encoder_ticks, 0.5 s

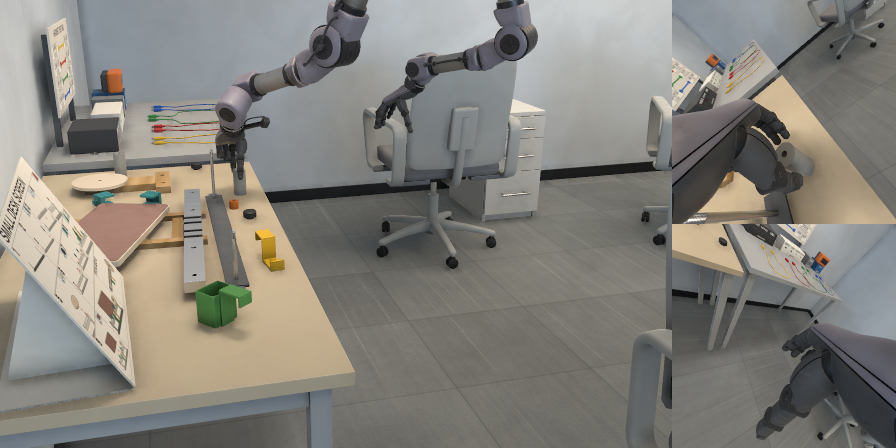R joints -17 10 95 9 -41 1, 370 -330 858, 0 0 -100, 100 0 0, 96, tips 15 -12 123, 26 105 124, 5 106 125, -16 106 122, -40 102 103. L joints 20 1 52 33 -47 -58, 528 207 814, 0 0 -100, -77 64 0, 52, tips 15 -13 125, 23 -80 126, 5 -80 125, -11 -40 66, -27 -38 59. Torso joints 657. Base. Camera -799 1563 1336, 56 -76 -34, -81 -59 -1
1853,2160,3128,2150,1585,2061,96,15,-12,123,26,105,124,5,106,125,-16,106,122,-40,102,103,2273,2059,2642,2425,1512,1391,52,15,-13,125,23,-80,126,5,-80,125,-11,-40,66,-27,-38,59,657,0,0,2048

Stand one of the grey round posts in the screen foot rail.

1853,2161,3128,2150,1585,2061,96,15,-12,123,26,105,124,5,106,125,-16,106,122,-40,102,103,2276,2060,2632,2430,1518,1385,37,15,-20,125,22,-70,126,5,-71,125,-12,-41,66,-27,-38,59,657,0,0,2048
